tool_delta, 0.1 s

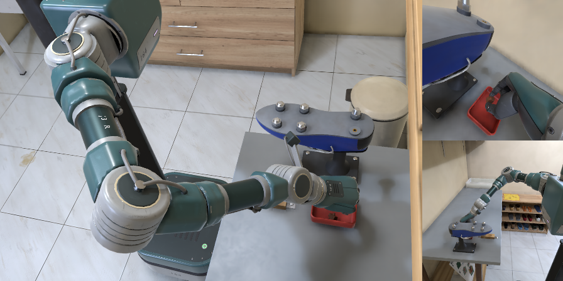R 158 844 459, 6 97 25, 100 -6 -1, 5, tips 15 32 124, 16 60 126, 7 45 62, -10 43 56, -22 41 51. Base. Camera 896, -12 78 61, 99 16 0

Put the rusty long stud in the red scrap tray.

R495498520500500500495t501514496i502485495m500500500r500500500l501500501 B500500500
